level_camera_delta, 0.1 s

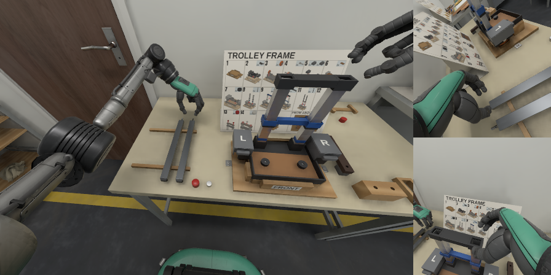R 308 109 288, -56 81 20, 15 -14 98, 44, tips 15 17 124, 24 76 125, 6 76 125, -10 40 66, -21 39 59. L -74 349 456, -1 100 -6, -100 -1 8, 31, tips 15 -24 125, 24 -70 125, 6 -70 125, -9 -40 66, -21 -39 60. Base. Head 5 35. Camera 1195, -2 75 66, 100 2 0

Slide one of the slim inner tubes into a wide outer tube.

R500500500500500500499t500500500i500499500m500500500r500500500l500500500 L501519497500500499499t500500500i500499500m500500500r500500500l500500500 B500500500
